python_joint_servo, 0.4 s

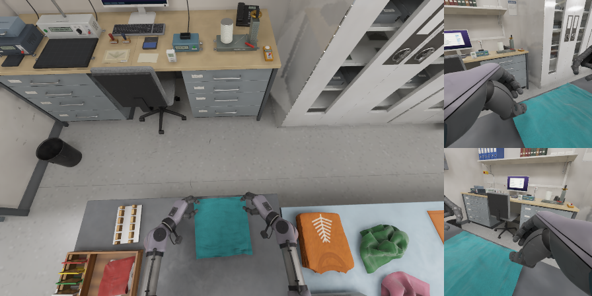R joints -27 1 104 64 -39 -39, 311 -112 871, 14 60 -79, 95 14 28, 22, tips 15 29 124, 22 65 126, 5 65 125, -11 40 66, -27 38 60. L joints -29 1 105 64 -37 -39, 306 118 871, 17 -59 -79, -95 11 -28, 21, tips 15 -29 124, 22 -65 126, 5 -65 126, -11 -40 66, -27 -38 60. Torso joints 641. Base. Camera 220 -2 1732, 41 -1 -91, -3 -100 0
right.servo_j([-0.479, 0.013, 1.810, 1.115, -0.679, -0.685])
right.gripper.move(0.022)
right.move_thumb(0.015, 0.029, 0.124)
right.move_index(0.022, 0.065, 0.126)
right.move_middle(0.005, 0.065, 0.125)
right.move_ring(-0.011, 0.040, 0.066)
right.move_little(-0.027, 0.038, 0.060)
left.servo_j([-0.506, 0.015, 1.825, 1.113, -0.641, -0.681])
left.gripper.move(0.021)
left.move_thumb(0.015, -0.029, 0.124)
left.move_index(0.022, -0.065, 0.126)
left.move_middle(0.005, -0.065, 0.126)
left.move_ring(-0.011, -0.040, 0.066)
left.move_little(-0.027, -0.038, 0.060)
torso.move(0.641)
base.move(0.000, 0.000, 0.000)

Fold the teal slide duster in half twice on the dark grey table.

right.servo_j([-0.344, 0.002, 1.697, 1.052, -0.721, -0.638])
right.move_thumb(0.015, 0.028, 0.124)
right.move_middle(0.005, 0.065, 0.126)
right.move_ring(-0.012, 0.041, 0.066)
right.move_little(-0.027, 0.037, 0.059)
left.servo_j([-0.376, 0.002, 1.724, 1.023, -0.687, -0.607])
left.move_index(0.022, -0.064, 0.126)
left.move_ring(-0.012, -0.040, 0.066)
left.move_little(-0.027, -0.037, 0.059)
